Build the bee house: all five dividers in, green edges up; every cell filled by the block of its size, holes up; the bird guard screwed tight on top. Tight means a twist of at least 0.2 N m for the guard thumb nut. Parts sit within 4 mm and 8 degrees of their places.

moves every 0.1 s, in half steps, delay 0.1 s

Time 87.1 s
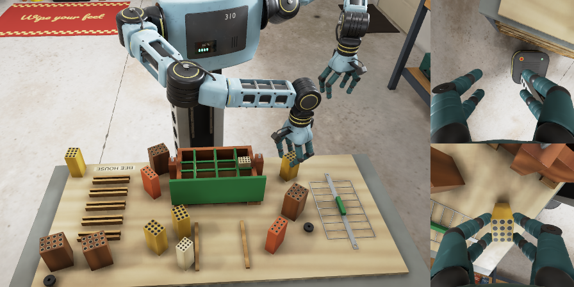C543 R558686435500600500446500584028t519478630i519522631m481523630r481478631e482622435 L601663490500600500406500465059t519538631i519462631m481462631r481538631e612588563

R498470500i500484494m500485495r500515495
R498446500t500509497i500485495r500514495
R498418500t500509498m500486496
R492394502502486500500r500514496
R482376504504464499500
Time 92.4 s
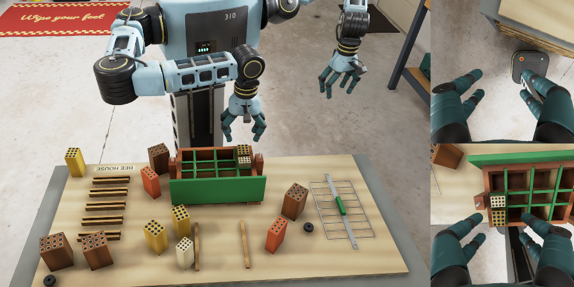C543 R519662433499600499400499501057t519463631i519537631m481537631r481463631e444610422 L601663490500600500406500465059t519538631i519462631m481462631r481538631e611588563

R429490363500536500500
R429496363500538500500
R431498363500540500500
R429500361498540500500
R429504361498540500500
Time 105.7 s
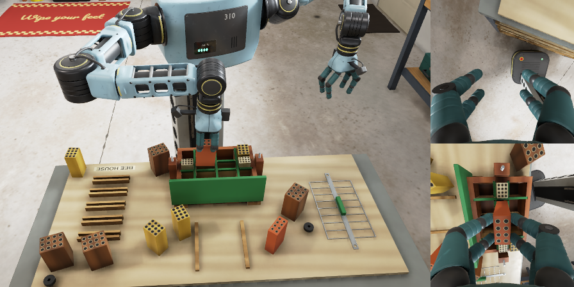C543 R495663425493599511497489599020t519482630i519518630m481518630r481482630e423612426 L601663490500600500406500465059t519538631i519462631m481462631r481538631e611588563

R500508502498500498500
R500504502495500497500
R497504505489500494500
R494508511486500493500
R491514514484500491500
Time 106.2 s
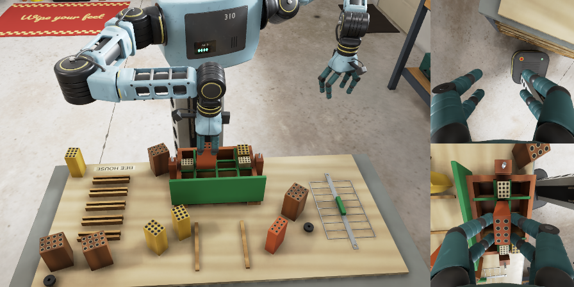C543 R496666425494599510497490599020t519482630i519518630m481518630r481482630e422613426 L601663490500600500406500465059t519538631i519462631m481462631r481538631e611588563

R489522515486500493500e481502508
R492540510e485506505
R495560505
R496568503
R498564502
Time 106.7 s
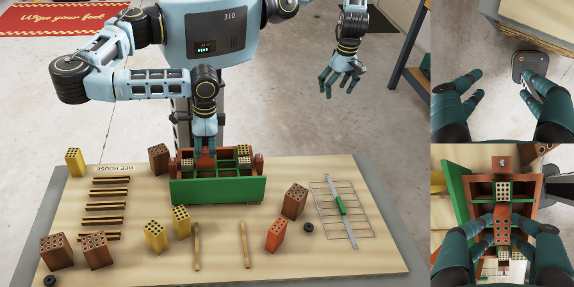C543 R494671427499600500496500600020t519482630i519518630m481518630r481482630e419614427 L601663490500600500406500465059t519538631i519462631m481462631r481538631e611589563

R498548502
R498532502
hold
R498504500
hold
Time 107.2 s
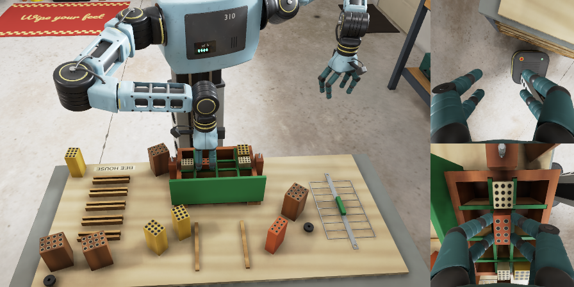C543 R494683427499600500496500600020t519482630i519518630m481518630r481482630e419618427 L601663490500600500406500465059t519538631i519462631m481462631r481538631e611588563

hold
Rt500508498i500488496m500487496r500512496
R498492502t500501500i500501500m500499500r500499500
R498468502t500498500i500502500m500502500r500498500
R493440497500502500500t500496500i500504500m500504500r500496500
R470424475498512498500t500489500i500510500m500511500r500489500
R443426448500524500500t500476500i500524500m500524500r500477500
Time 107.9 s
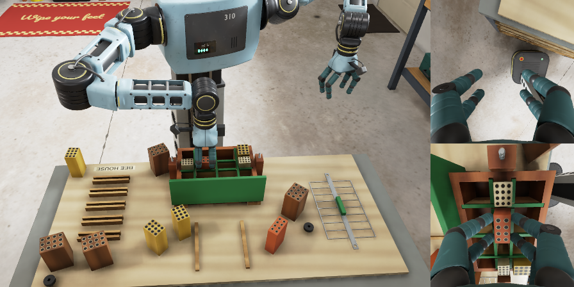C543 R494679427499600500497500600025t519479630i519521630m481521631r481479630e419617427 L601663489500600500406500465059t519538631i519462631m481462631r481538631e611589563

R414444419500540500500t500472501i500528501m500528501r500472501
R394466401500552500500m500522500
R384486391500560500500
R381494387500564500500
R381498387500568500500e455492532
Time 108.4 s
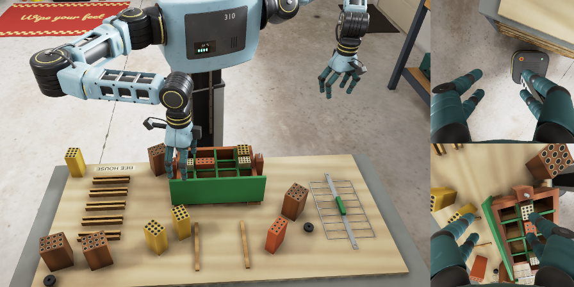C543 R477668411500600500526500597083t519449631i519549631m481549631r481451631e404613435 L601663490500600500406500465059t519538631i519462631m481462631r481538631e611589563

R382500389498570500500
R382500389498572502500i500501500
R382502389498570502500r500499500
R383506387498568502500
R384512389496564501500
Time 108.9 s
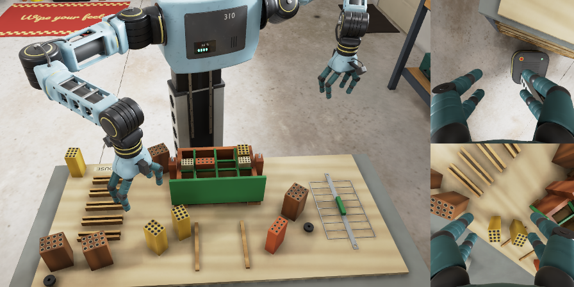C543 R452668386501600501570499571086t519449631i519551631m481551631r481449631e398612440 L601663490500600500406500465059t519538631i519462631m481462631r481538631e611588563

R391528398496556503500
R404546411496546503500
R435562440496532503500
R465566470
R488548490
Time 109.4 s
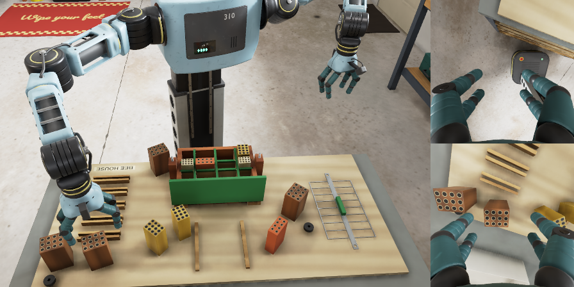C543 R430674365501600501592499539086t519449631i519551631m481551631r481449631e402615436 L601663489500600500406500465059t519538631i519462631m481462631r481538631e611588563

R498526500
R500508502498502500500
hold
hold
hold
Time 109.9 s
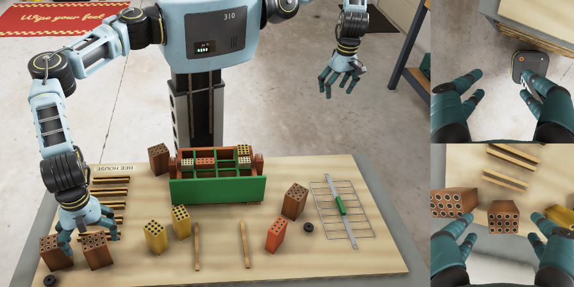C543 R429681364500600500593500536086t519449631i519551631m481551631r481449631e403616436 L601663490500600500406500465059t519538631i519462631m481462631r481538631e611588563

hold
hold
R501496504
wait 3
R501514504t500506500i500495500m500494500r500505500
R501526506t500512500i500489500m500488500r500511500
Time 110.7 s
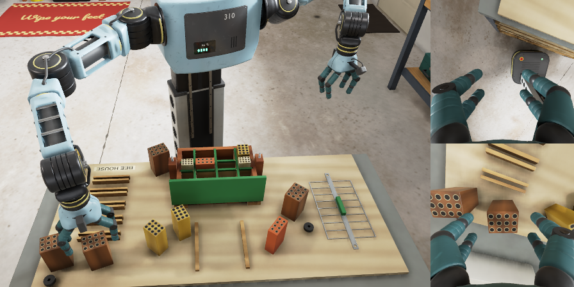C543 R429681364500600500593500536086t519449631i519551631m481551631r481449631e403616436 L601663490500600500406500465059t519538631i519462631m481462631r481538631e611588563

R502530508t500512500i500489500m500488500r500511500
R499522506t500511500i500489500m500488500r500511500
R499512504t500505500i500489500m500495500r500511500
Rt500505500i500496500m500495500r500504500
Rt500504500i500495500m500495500r500505500
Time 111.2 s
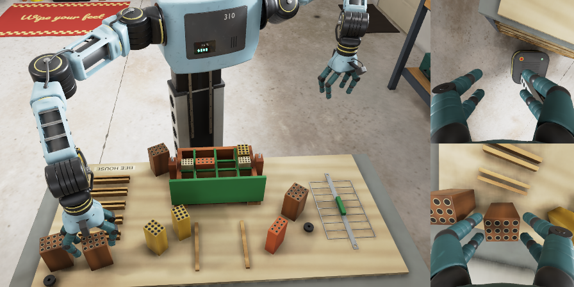C543 R429686365500600500593500536058t519463631i519538632m481537631r481462632e403618436 L601663489500600500406500465059t519538631i519462631m481462631r481538631e611588563

R500498502i500495499m500494499r500505499
R500496502t500511498i500483497m500483497r500517497
R500492502t500517496i500475493m500475494r500525493
R500474502t500514497i500479495m500480496r500521495
R500452502t500510498i500484497m500485497r500516497
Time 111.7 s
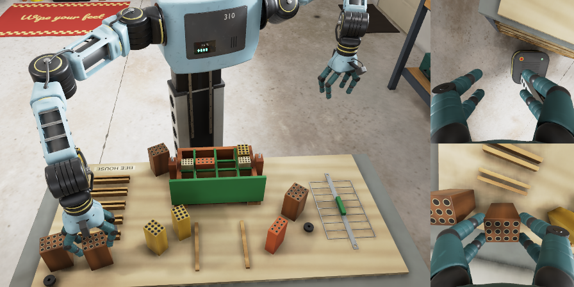C543 R429685365500600500593500536048t519468631i519533631m481532631r481468631e403618436 L601663489500600500406500465059t519538631i519462631m481462631r481538631e611588563

R500418502t500507499i500488498m500489498r500511498
R501392504500496500500t500504500i500492499m500492499r500508499e496464499
R508366509500474500500t500503500i500493499m500494499r500506499e498458500
R520356518500448500500i500494499m500495499r500505499e498456502
R544370538500420498500r500506499e498464500
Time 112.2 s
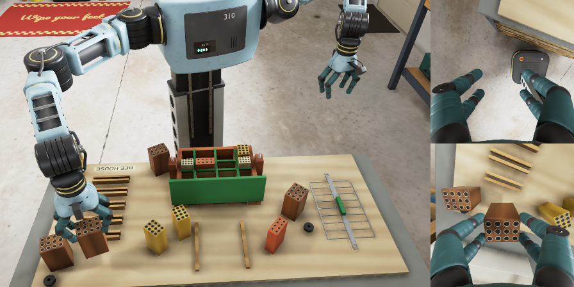C543 R429671365500600499593500537049t519467631i519533631m481533631r481467631e401612437 L601663489500600500406500465059t519538631i519462631m481462631r481538631e611588563

R568396555502402498500t500505499i500492499m500493499r500508499e497472505
R585428568502392498500t500506499i500491499m500491499r500509499
R590454573502388498500
R592474573504388497500
R590488573504388497500m500492499
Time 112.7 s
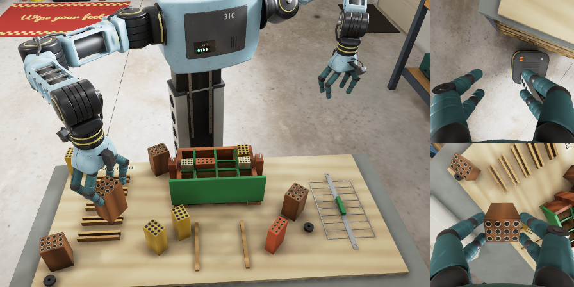C543 R443647376502600499545500589050t519467631i519533631m481533631r481467631e400607438 L601663490500600500406500465059t519538631i519462631m481462631r481538631e612588563

R590496571505388497500
R590498571505386497500
R590498571505386497500t500504499i500492499m500493499r500507499
R590500573505386497500e534496477
R593500575505388497500e543492473
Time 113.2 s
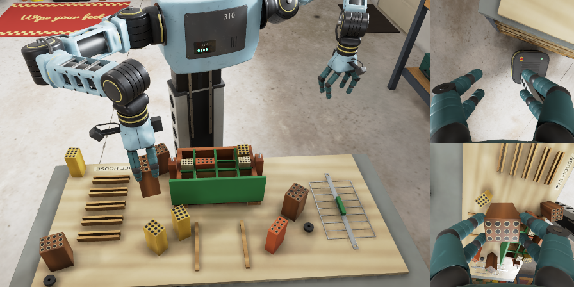C543 R463646390502600504464497593050t519467631i519533631m481533631r481467631e404607435 L601663489500600500406500465059t519538631i519462631m481462631r481538631e612588563

R595502577506388499500t500505500m500492499r500508499e553494469
R602506581504388499500t500506500i500490499m500491499r500509499e561494467
R605514583504390499500
R600532580504398499500t500506499i500490498
R586552570504412501500t500505499i500491498m500492499r500508499
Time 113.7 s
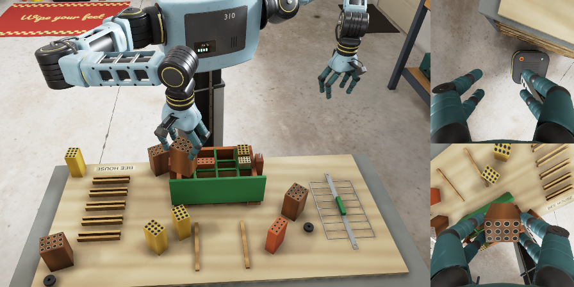C543 R484647406497600506407495536049t519467631i519533631m481533631r481467631e415605429 L601663490500600500406500465059t519538631i519462631m481462631r481538631e611588563

R557566548504442499500i500492499m500493499
R528566525t500504499i500493499r500507499
R506548509502492498500
Rt500505499i500492499
Ri500491499m500492499r500509499
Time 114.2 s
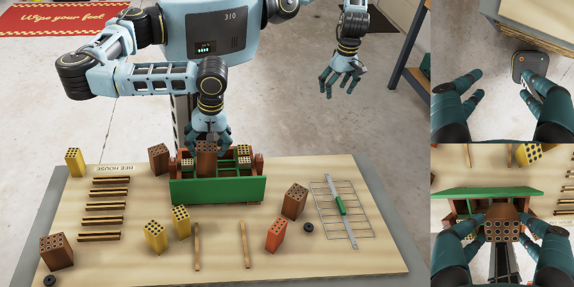C543 R496659416494600507400494496050t519467631i519533631m481533631r481467631e424610425 L601663490500600500406500465059t519538631i519462631m481462631r481538631e611588563

Rt500506500m500491499
R498498502
R498500502
R498508502500498500500
R498518500500498502500t500505499i500492499m500492499r500508499
